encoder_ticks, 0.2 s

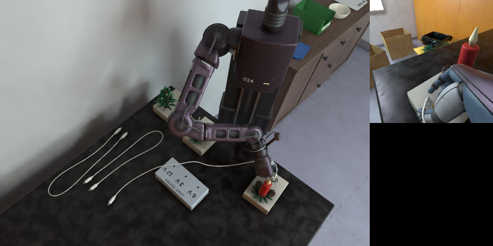R joints 54 17 -107 117 3 -63 128, 320 154 1068, -16 60 -79, 99 14 -9, 19, tips 13 17 104, 13 59 105, 6 36 61, -8 34 55, -18 33 50. Torso joints 928. Base. Camera 856 -52 2071, -55 -16 -82, -28 96 0
2668,2241,830,3381,2084,1337,3500,19,13,17,104,13,59,105,6,36,61,-8,34,55,-18,33,50,928,0,0,2048

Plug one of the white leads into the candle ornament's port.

2684,2255,841,3415,2105,1320,3492,18,13,17,104,12,60,105,6,36,62,-8,34,55,-18,33,49,928,0,0,2048
